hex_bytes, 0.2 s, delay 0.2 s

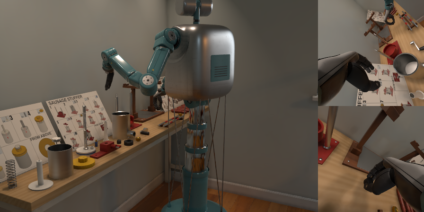R -6 471 2266, 2 100 -1, -63 2 78, 17, tips 15 32 124, 20 64 125, 4 64 125. L -300 260 1839, -24 97 3, 3 4 -100, 40, tips 15 -19 124, 21 -74 125, 5 -74 125. Base. Camera 1376, 0 20 98, 100 0 0

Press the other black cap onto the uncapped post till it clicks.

800800800800800800FA38008008008008008008008008008008008008008008009668008008008008008008008008007F0825800
